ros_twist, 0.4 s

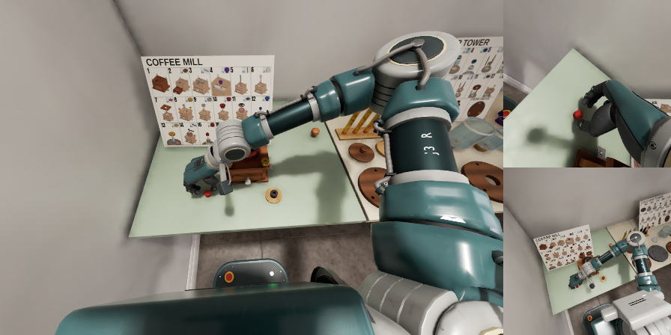R 359 123 44, -1 0 -100, 1 100 0, 31, tips 15 24 124, 24 69 125, 7 70 126, -10 40 66, -21 39 59. Base. Camera 123 -6 517, 54 -4 -84, -7 -100 0

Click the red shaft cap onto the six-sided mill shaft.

twist: {linear: {x: -0.001, y: -0.002, z: -0.016}, angular: {x: 0.00, y: 0.00, z: 0.00}}
gripper: {position: 0.031}
thumb: {thumb_x: 0.000, thumb_y: 0.000, thumb_z: 0.000}
index: {index_x: 0.000, index_y: 0.000, index_z: 0.000}
middle: {middle_x: 0.000, middle_y: 0.000, middle_z: 0.000}
ring: {ring_x: 0.000, ring_y: 0.000, ring_z: 0.000}
little: {little_x: 0.000, little_y: 0.000, little_z: 0.000}
cmd_vel: {linear: {x: 0.000, y: 0.000}, angular: {z: 0.000}}
